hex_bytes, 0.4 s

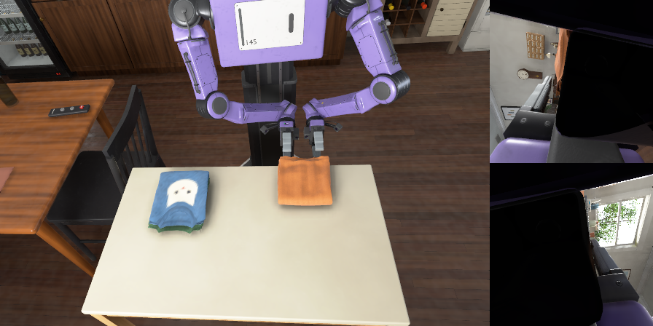R 71 894 784, -6 13 -99, -1 -99 -13, 74. L 183 893 779, -6 13 -99, 1 99 13, 74. Base. Camera 894, -7 76 64, 100 9 0

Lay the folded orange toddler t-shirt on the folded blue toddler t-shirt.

7FA82090E80080080036E7F87DB91680080080036D800800800
